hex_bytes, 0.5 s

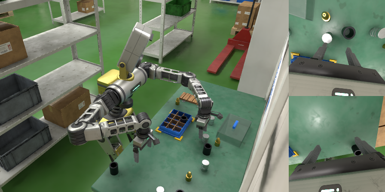R 3 917 830, 0 100 0, -53 0 -85, 110. L 346 953 1011, 8 100 -5, -51 0 -86, 61. Base. Camera 1059, 1 57 82, 100 -1 0

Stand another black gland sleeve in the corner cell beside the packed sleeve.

800800800800800800000A1C99990B7F88527FD71E800800800
